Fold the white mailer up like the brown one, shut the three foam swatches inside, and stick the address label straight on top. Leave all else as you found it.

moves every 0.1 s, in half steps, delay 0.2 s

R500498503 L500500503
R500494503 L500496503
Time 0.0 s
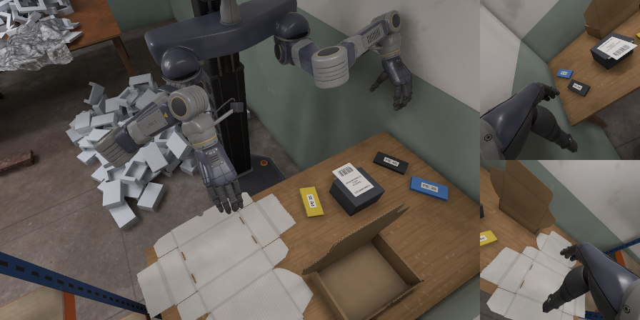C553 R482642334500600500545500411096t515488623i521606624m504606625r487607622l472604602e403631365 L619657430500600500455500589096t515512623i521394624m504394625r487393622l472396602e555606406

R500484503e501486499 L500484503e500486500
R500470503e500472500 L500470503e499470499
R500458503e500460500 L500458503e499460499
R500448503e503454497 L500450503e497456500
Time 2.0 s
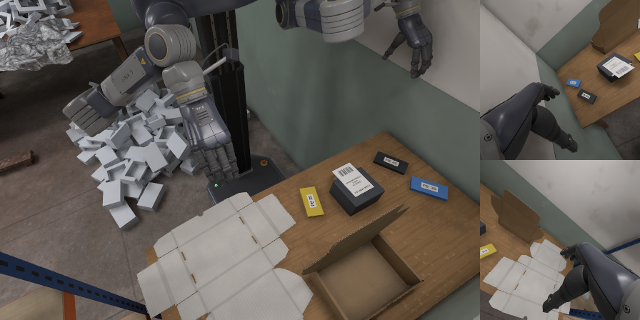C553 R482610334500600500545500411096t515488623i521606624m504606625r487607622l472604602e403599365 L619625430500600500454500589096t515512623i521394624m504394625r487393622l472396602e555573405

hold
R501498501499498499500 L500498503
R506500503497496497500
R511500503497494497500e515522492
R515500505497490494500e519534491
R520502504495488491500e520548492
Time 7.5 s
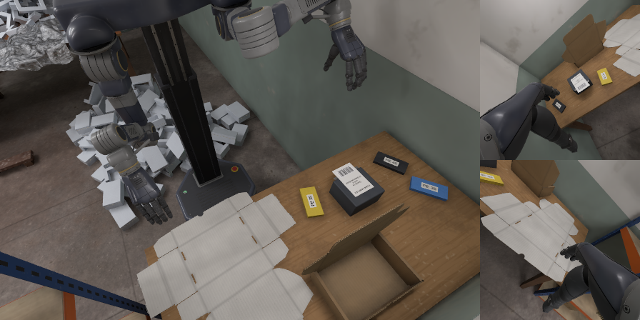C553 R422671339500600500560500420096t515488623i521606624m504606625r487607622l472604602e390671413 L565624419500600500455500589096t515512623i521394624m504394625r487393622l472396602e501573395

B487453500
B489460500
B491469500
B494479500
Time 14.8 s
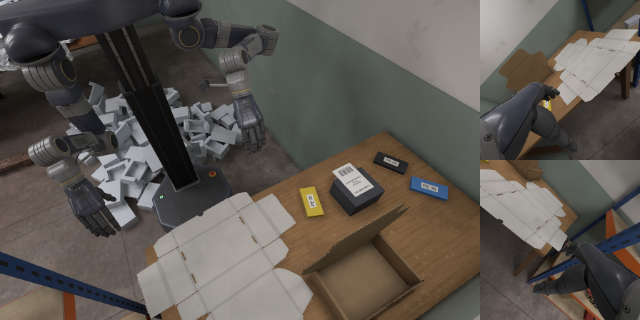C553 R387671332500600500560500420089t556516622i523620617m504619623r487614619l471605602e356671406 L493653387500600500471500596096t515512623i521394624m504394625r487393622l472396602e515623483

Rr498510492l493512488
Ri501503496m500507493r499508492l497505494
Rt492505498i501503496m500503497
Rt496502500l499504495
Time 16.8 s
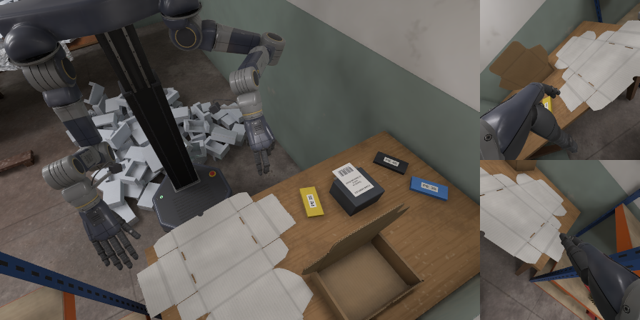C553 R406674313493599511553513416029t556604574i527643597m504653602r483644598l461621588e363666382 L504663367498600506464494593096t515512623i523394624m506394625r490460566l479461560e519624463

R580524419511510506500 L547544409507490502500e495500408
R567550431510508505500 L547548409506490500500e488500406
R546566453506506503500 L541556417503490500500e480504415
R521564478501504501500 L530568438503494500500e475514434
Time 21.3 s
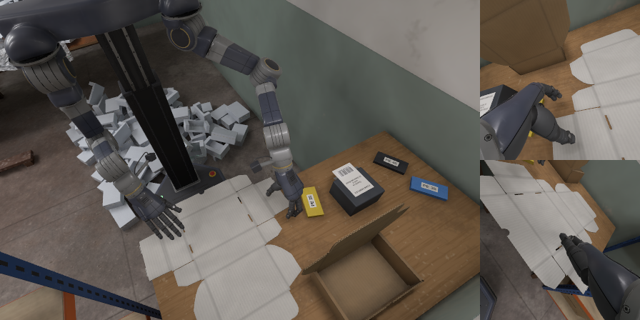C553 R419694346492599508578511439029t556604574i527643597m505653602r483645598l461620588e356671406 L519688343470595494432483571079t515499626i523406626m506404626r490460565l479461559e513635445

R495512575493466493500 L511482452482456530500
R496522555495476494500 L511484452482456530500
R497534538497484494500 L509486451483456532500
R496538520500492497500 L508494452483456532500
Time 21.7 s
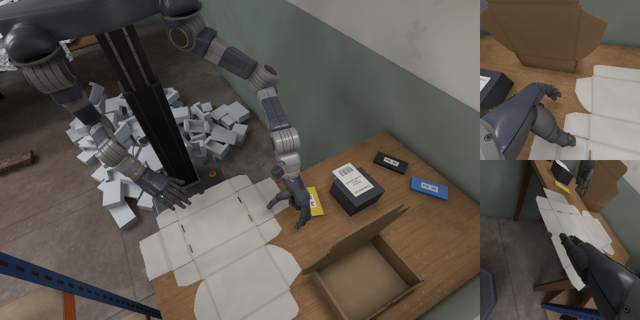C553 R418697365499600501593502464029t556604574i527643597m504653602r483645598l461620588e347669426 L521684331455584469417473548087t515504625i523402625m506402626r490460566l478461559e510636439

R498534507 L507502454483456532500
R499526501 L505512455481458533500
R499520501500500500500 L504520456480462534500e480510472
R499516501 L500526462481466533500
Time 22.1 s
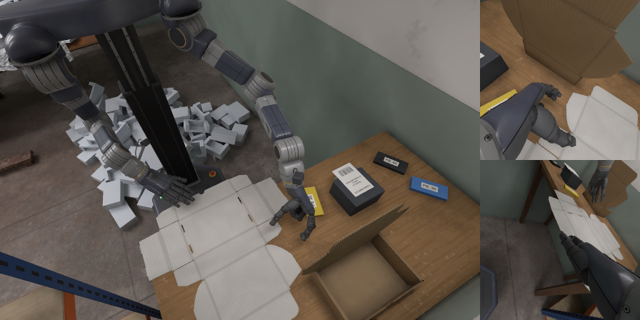C553 R418705368500600500595500469029t556604574i527643597m504653602r483645598l461620588e344667432 L524683318451563440414454522087t515504625i523402625m506402626r490460566l478461559e505640431

R499514501m500500499 L500528467486472529500
R499516501 L498532477488486522500
R497518500 L496534487491498514500
R497516500m501499502 L497524497495502507500
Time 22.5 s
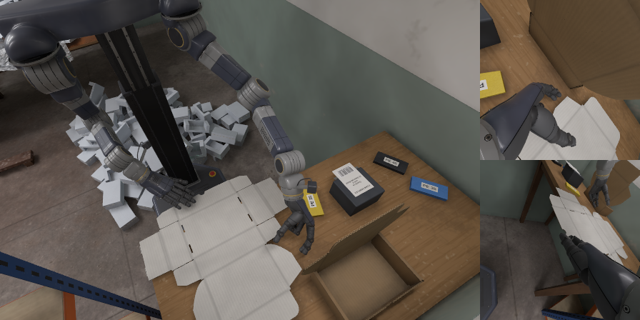C553 R418708368501600500595499469030t556604574i527643597m504654601r483645598l461620588e344667432 L524688310452546425422438512087t515504625i523402625m506402626r490460566l478461559e502641427

R499514501 L499506501499502501500
R499510501 L497500503
hold
R499500501m500499501
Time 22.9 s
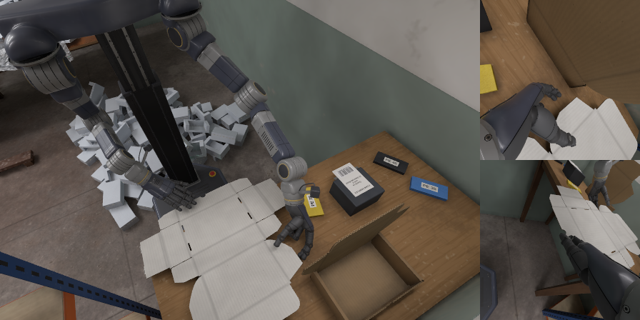C553 R418711368501600500595500469030t556604574i527643597m504654601r483645598l461620588e344667433 L524692309449541424425435515087t515504625i523402625m507403626r490460566l478461559e499642424

Lm499498499
L496498501500502503500
Rm500498502 L486498496495510510500
R499498501 L475496490489518518500m499498500
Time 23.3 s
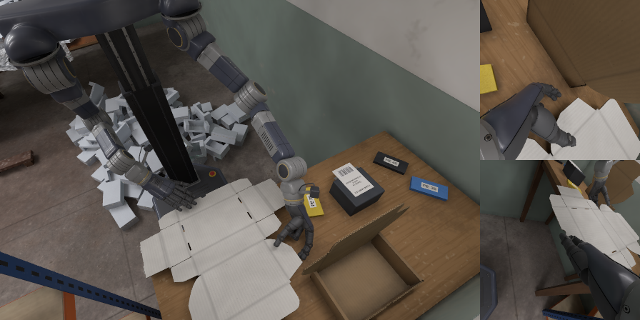C553 R418712368501600500595499469030t556604574i527643597m504654601r483645598l461620588e344667433 L524692309449541424425435515087t515504625i523402625m507403625r490460566l478461559e499642424

R499488501 L471496489486520521500
R497480500 L471496489488520519500
R499474499m501498502 L479496495492512512500
R497474500m500499502 L489498499
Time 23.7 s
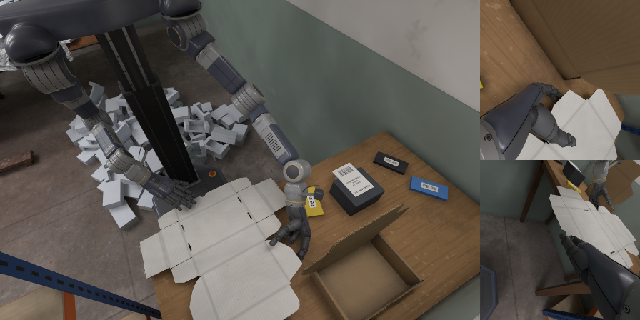C553 R418709368501600500595499469029t556604574i527643597m505653602r483645598l461620588e344667433 L518690307435527429437428530088t515504625i523402625m507401625r490460566l478461559e496641418

R501472501m500501500
R507476502499502499500m500501499 Lm498499501
R524482497496510493500m500501499
R546490494494518484500m500500499 Li501500501
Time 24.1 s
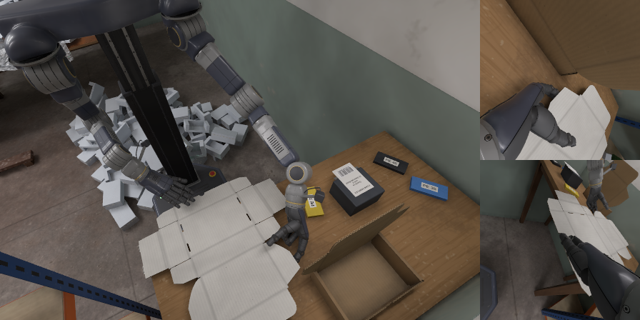C553 R418704368501600500595499469029t556604574i527643597m505653603r483645598l461620588e344667432 L517690307433525430439427532088t515504625i523402625m507401625r490460566l478461559e496640418

R571498489490526477500m500500499
R590500483487532474500m500500499
R602500470488526478500m500501499
R605500458492514485500 Li500501500m498500499
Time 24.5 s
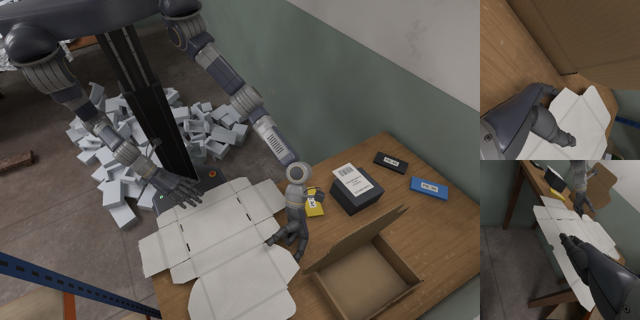C553 R431703366512599493588486455029t556604574i527643597m505652603r483645598l461620588e344667431 L517690307433525430439427532088t515504625i524401626m506401626r490460566l478461559e496640418

R600502450496506493500
R589504449
R567514458
R545526472 Lm499497500
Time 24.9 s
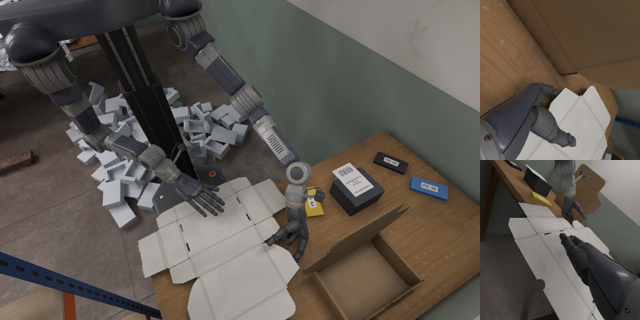C553 R454703356520597487582476448030t556604574i527643597m505654602r483645598l461621588e351671413 L517690307433525430439427532087t515504625i524402626m506403625r490460566l478461559e496640417

R523540487
R507548496
R497550500
R496544501 Lm500497500
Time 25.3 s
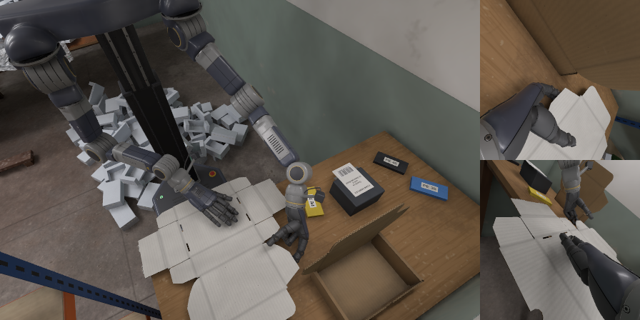C553 R462710351520597487582477448030t556604574i527643597m505654602r483645598l461621588e358671400 L517690307433525430439427532087t515504625i524402626m506403625r490460566l478461559e496640418

R497530503 Li499501500
Rl499502497
R496520501i500497504l499502497 Li499502500
Rm500495506r500497504 Lm499499499
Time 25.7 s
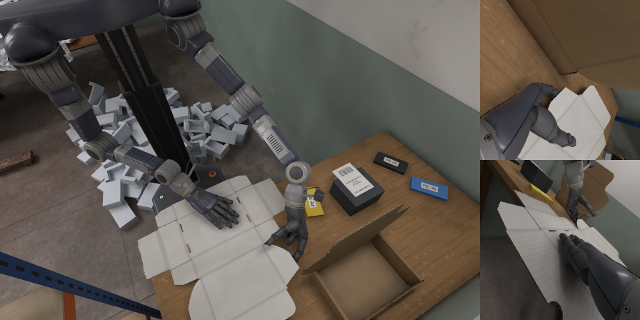C553 R463715351524596484581472448033t556604574i527646594m505657597r483647595l461621587e357671401 L517690307433525430439427532089t515504625i524401625m506401626r490460566l478461559e496640417

Ri500496505r499496504l499502497 L497498500499502501500t500497500i501500500m500502500
Rm500494507l499502496 L486486505496506504500t500489500m500511500
Rm499493508r499496505l499502496 L476470509493508504500t500489500m500512500
Ri500496505m500492509r500496505l500502496 L474456513489506499500t500490500m500511500
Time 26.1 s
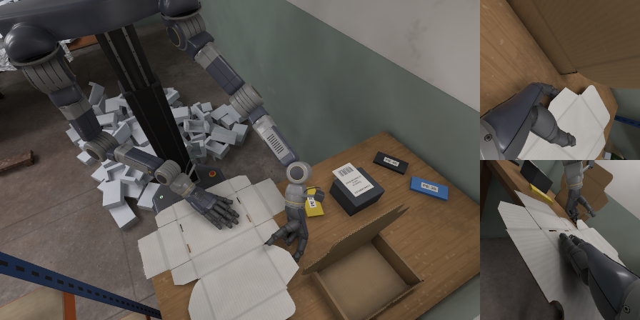C553 R463715351524596484581471449032t556604574i527646594m504657598r482647595l460622587e357671402 L516690307432524431440427534086t515503625i524400625m506402625r490460566l478461559e496640417

Ri500495505m500492509r500495506l500502496 L475450520486504494500t500496501i499508502m500500499r500500499
Ri500495506m500491510l500499500 L475444528482502489500t501482500i499515502m500506499r500500497l501500498e502536565
Ri500495506r500494506 L471442537481502488500t502468496i498522502m500515498e497538571
Ri500494506m500491510 L466442549478502488500t502465493i499521501m500518498r500500497l501500497e484544574
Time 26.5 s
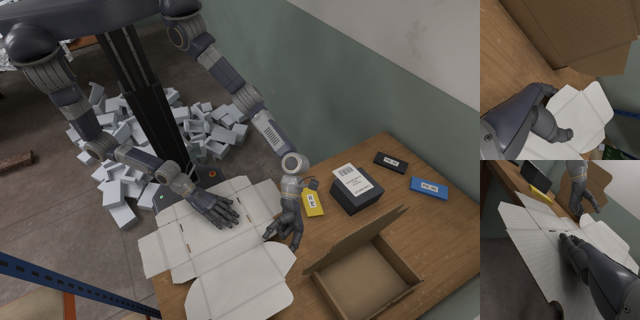C553 R463715351525596484581470449032t556604574i526645595m504656599r482646596l460622586e357671402 L512681311430520431440432542071t515491625i524402626m506410625r490460565l478461559e496646426

Rm500490510r500495506l500502497 L465444559477502486500t499513500i501505499m500502501r500500502l500500502
Rm501490510r500495506 L461452567477502486500t498526502i501498498r500500502l500500502
Ri501495506m501490510l500503496 L458464570479502486500i501494497m500494501
R491522505i500494506r501495505 L457476574479500486500i501497498r500500502
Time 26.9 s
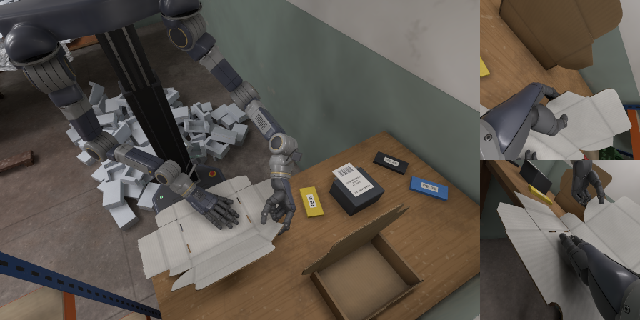C553 R463715350525595484581470449030t556604574i526643596m504654600r482645597l461620589e357671402 L506669322432516429433446552038t516472624i523419627m506418625r490460564l479461558e493656442

Ri500495506m500490511 L457486577478502488500r500500501
L458498579478502488500i500500501
L457508577479502486500m499504500
L458518576479502486500m499505500
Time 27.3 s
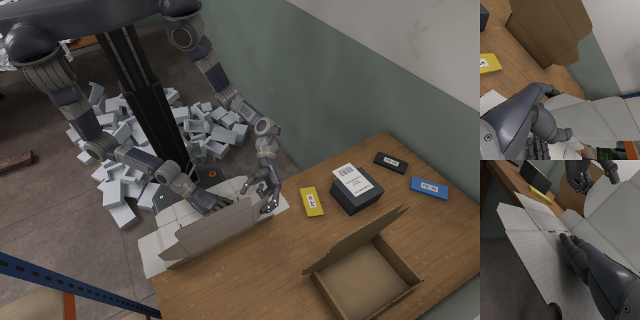C553 R463715350525595484580470449030t556604574i527643597m504654601r482645598l461621588e357671401 L497664338433511427429462559062t515490624i524415624m507411625r490460566l479460559e476666456

L460528572481502488500m500506500
Rm501489511 L461540567481502488500m500506500
Ri500495505 L464548565481502488500m500506500
L470550554484502488500e418486472
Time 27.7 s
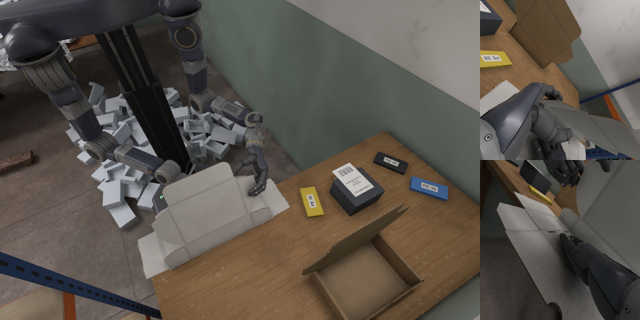C553 R463715350525595484580470449030t556604574i527643597m504654601r482644598l461621588e357671401 L489669355434507425426478563061t515491624i524415625m506413626r490460566l479460559e447671460

Rm500489511r500496504l499502497 L475548544489502491500m500505499e445486475
L483544535493502495500
Ri500496504 L486538526497500497500
Rm500489511 L492522515499500499500
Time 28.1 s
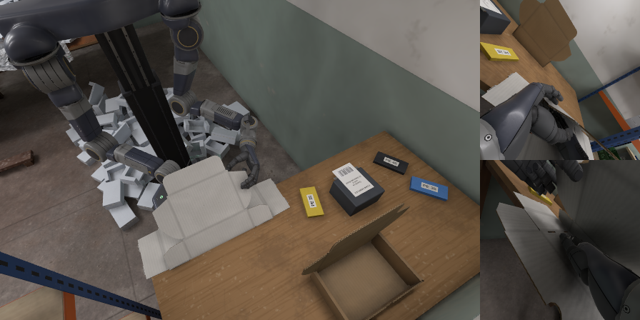C553 R463715350525595484581470449030t556604574i527643597m505654601r483644598l461621588e357671401 L483679366434503425425491565060t515491624i524415625m507416626r490460566l479460559e428668455

Rm500488512r500496505 Lm498505499
L500504503m497507499
Rr500497504
Lm497508499
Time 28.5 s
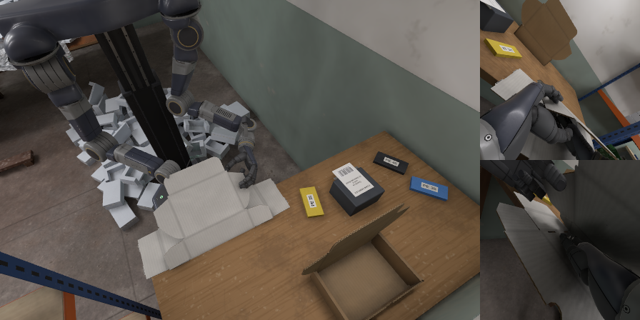C553 R463715350525595484581470449030t556604574i527643597m504654601r482645598l461621588e357671401 L481683368434503425425493565061t515491624i524415625m508413626r490460566l479460559e426667454

hold
Rr500497503 Lt500501500i500499500m497507498
Ri500496505m500487512r500496504 L503490492506500503500t500510500i500490500m496498499
Rr500497503 L511470476510500505500t500518500i500482500m496488500
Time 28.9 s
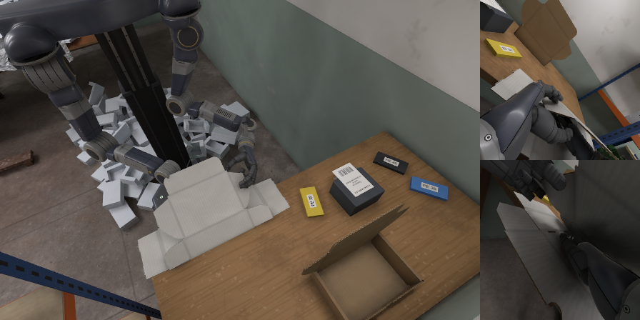C553 R463715350525595483580470449030t556604574i527643597m504654601r482645598l461621588e357671401 L482683368434503425425493565061t515491624i524415625m507413626r490460566l479460559e426667454

L519450456515502508500m497483500
Ri500496504m500487513 L529434436519500512500m498484499
Ri500497504 L536430424522500515500m499489499
L541440414523500517500
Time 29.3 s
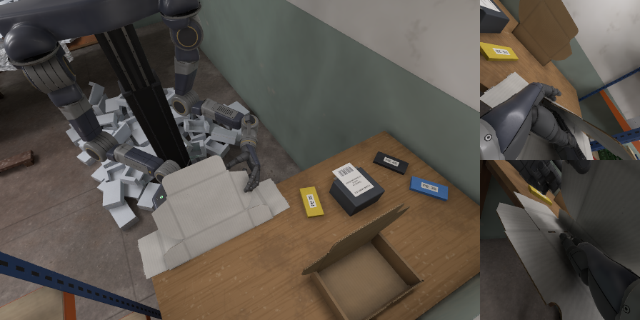C553 R463715350525595484581470449030t556604574i527643597m504654601r482645598l461621588e357671401 L484675361433506426426485565094t515508624i524398625m504400625r490460566l479460559e430669456

L544458406526498517500m502498500
Ri500497503 L547474400527498518500m503503501
Ri500497503 L549492396525498518500m503504501
Ri500496504m501486513 L550508398523498517500
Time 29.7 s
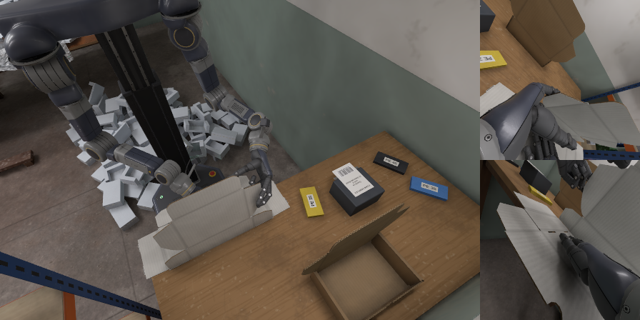C553 R463715351525595484580470449030t556604574i527643597m504654601r482645598l461621588e357671401 L493665343432511427429464561096t515509624i524397625m504393625r490460566l479460559e463670461

Ri500498502 L566514427523504520500
L590508475521514524500m500501500
R490512507508502512500i500498501r500498502 L591498514515522513500
R488492511i500498501 L566490537506526492500e555448483
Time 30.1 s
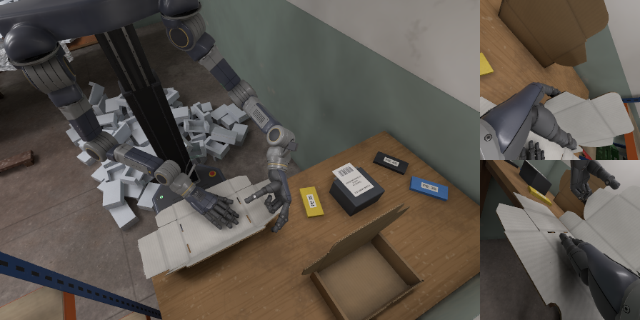C553 R463714350526595483580470449029t556604574i527642599m504653602r482644598l461621588e357671402 L506667325428514432438444555096t515509624i524397625m506396626r490460566l479460559e491658447

R485474513i500499500r500499501 L532490544503528470500e537466505
R482458513i500500498r500501499 L504490543499528455500e519486518
R469462523504498504500i500503496m500491508r500502498 L485490538496528447500e509498524
R447478537500494500500i500504495m500504497r500502498 L483492537494528446500e504500529
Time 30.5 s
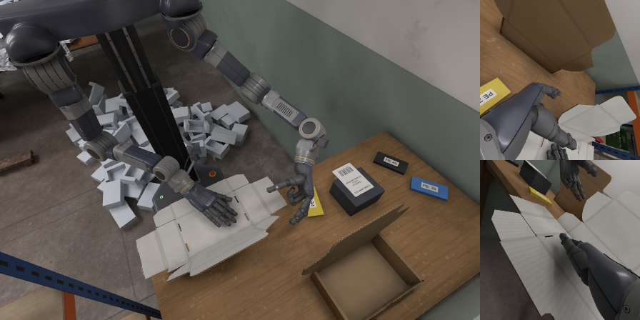C553 R462710352522596485581474448023t556604574i526639603m505644611r482642600l460621588e356671402 L519666333418525448444447563096t515509624i524397625m506397625r490460566l479460559e503647443

R428492555499492496500m500510492 L483494537494526446500e503502530
R413498565497488494500m500510491 L481494539494526446500
R407500570497486494500m500507493 L480494537494528449500
R406500572497486494500m499504495 L480498534494530449500
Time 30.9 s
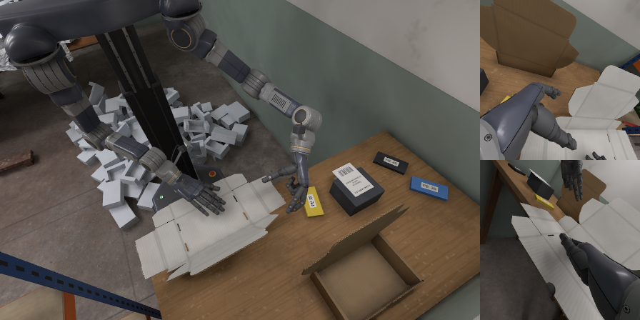C553 R450706361524596487583472452025t556604574i526640602m505648609r482645598l460621588e350671416 L516666342426556463442474577096t515509624i524397625m506397625r490460566l479460559e504648450

R404502573496486496500 L477502526494534452500
R404504573496486496500 L474506519494540457500
R424528556499488496500m500501499 L468512510492544461500
R450566532500492497500i501503496 L466516501492548467500e509490492
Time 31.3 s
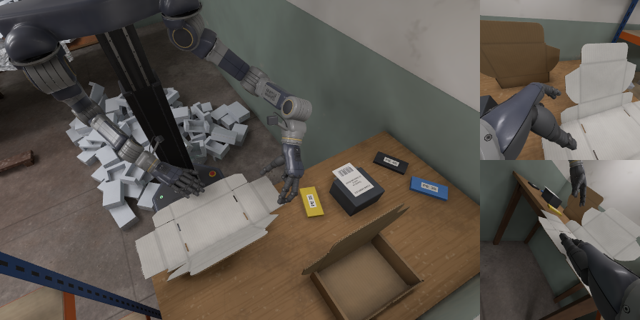C553 R430706377530594487586467461027t556604574i526640601m504653603r482645598l460621588e335662440 L512667349444579476457497590096t515509624i524397625m506397625r490460566l479460559e503649455

R475578512 L465522494493552471500e514484482
R490566501499500501500 L467524490494554473500
R499542499 L467524490494554476500
L466522493494554476500
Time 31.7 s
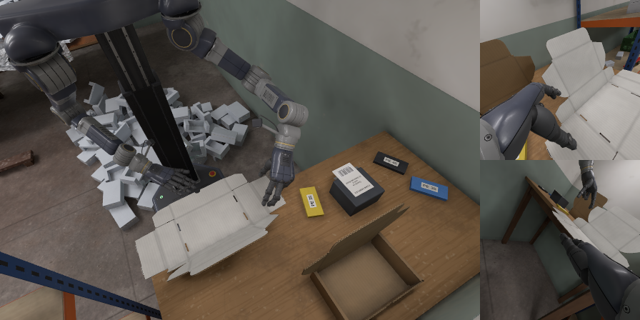C553 R420718383532594488587465466028t556604574i527640601m504654602r482645598l460621588e319655437 L506672350458590489493509599096t515509624i524397625m506397625r490460566l479460559e505647454

L463522495493554474500
L462522494493554474500
Ri500503496 L464524493493552474500
L464524493494552473500e506480462
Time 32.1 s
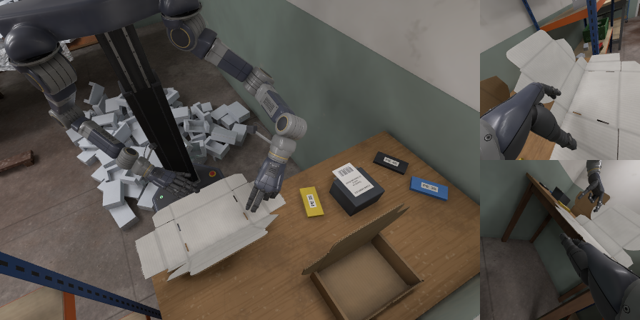C553 R420722383532594487587466466028t556604574i527640601m504654602r482645598l460621588e318657433 L499677348474596499536511593096t515509624i524397625m506397625r490460566l479460559e506644446

L466524493494550476500e505480463
L469522493495546480500e500486465
L469526493494542484500e495492467
R499500501 L471532491494538487500
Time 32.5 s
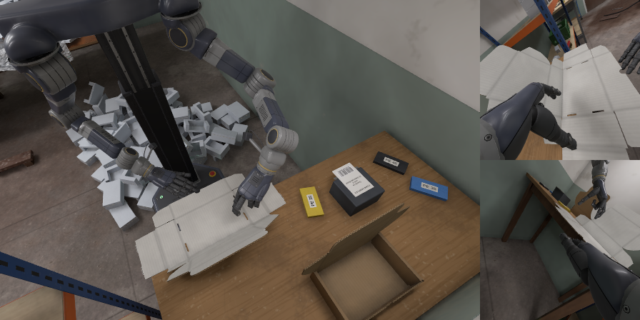C553 R420722383532594487587466466028t556604574i526640601m504654602r482645598l460621588e318656434 L493683346492600501569504572096t515509624i524397625m506397625r490460566l479460559e507640438

L474536489493532493500
L478538488494528497500
L483528491496520498500
L492512497
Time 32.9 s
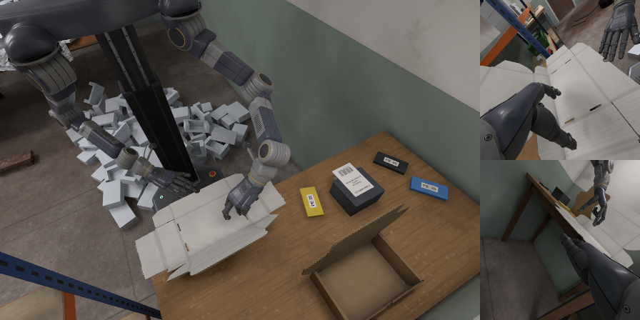C553 R420722383532594487587466466028t556604574i526640601m504654602r482645598l460621588e318656433 L487690343500600498586501551096t515509624i524397625m506397625r490460566l479460559e505640432

hold
hold
hold
hold
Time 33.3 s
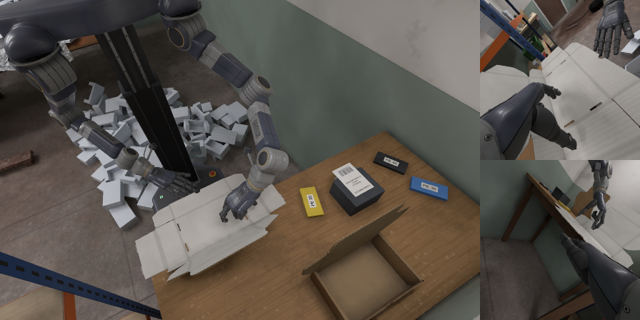C553 R420722383532594487587466466028t556604574i526640601m504654602r482645598l460621588e318656433 L486693342501600496589501545096t515509624i524397625m506397625r490460566l479460559e504640429

R500500503
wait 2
R500500500 L497500503
L494512505
L491524508500498500500
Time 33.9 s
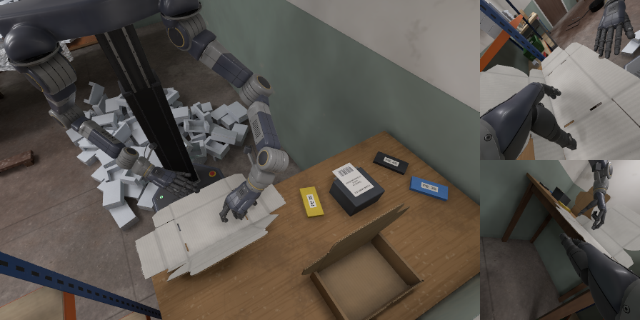C553 R421722383532594487587466466028t556604574i526640601m504654602r482645598l460621588e318656434 L486693342501600496589501545096t515509624i524397625m506397625r490460566l479460559e504640429

L490530509
L490530509500498500500
L491528508500496500500
L491524508
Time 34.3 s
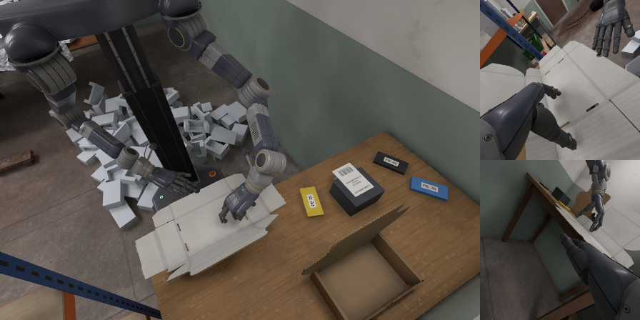C553 R421722383532594487587466466028t556604574i526640601m504654602r482645598l460621588e319657434 L484697344501600497589501546096t515509624i524397625m506397625r490460566l479460559e502642430

L493518507
hold
Lt503499501
Lt503498501m501498501
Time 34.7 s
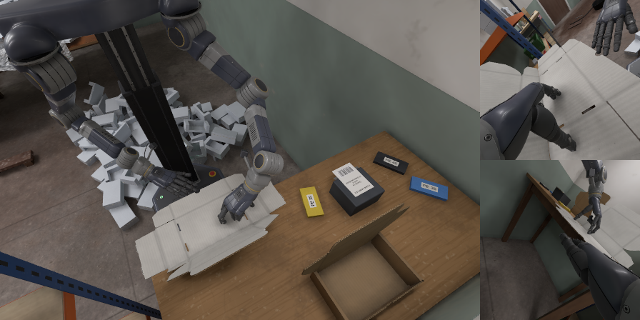C553 R421722383532594487587466466028t556604574i526640601m504654602r482645598l460621588e319657433 L483700344500600495588503548096t513510623i524397625m505398625r490460566l479460559e501645432

R501500501 L500516506
R517500504 L513518505t503497501m501497501
R535498506500502500500 L527518506503502497500t504497501m502497501
R545498505 L541518506
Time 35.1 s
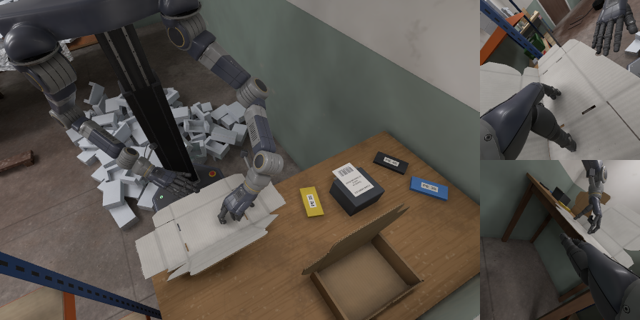C553 R421722383532594487587466466028t556604574i526640601m504654602r482645598l460621588e319657433 L483700344500600495588503548096t513510623i524397625m506398625r490460566l479460559e501645432

R542500505500502500500 L549518507501502499500m500501501e510488493
R528500504 L549520507t499504499m499503501
L542520508501502501500t498505499m498504501
L515518505t497504499m498507501
